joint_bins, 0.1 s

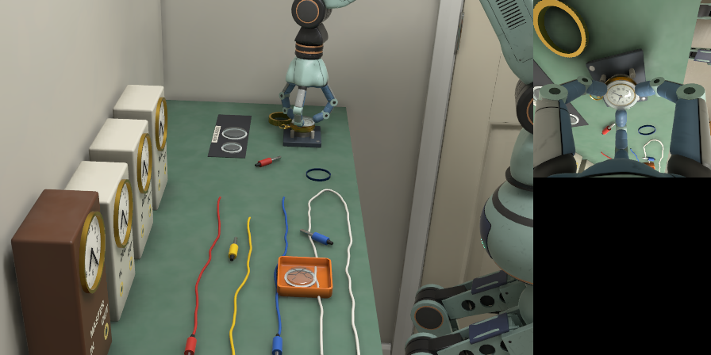R joints -1 14 102 5 53 -153, 456 28 39, 0 8 -100, -87 50 4, 43, tips 0 -31 133, 25 13 133, -26 13 133. Torso joints 152. Base. Camera 138 1488 678, 23 -86 -46, -96 -28 3

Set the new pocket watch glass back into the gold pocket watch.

125 129 127 120 128 136 50 128 128 128 128 128 128 128 128 128 128 128 128 128
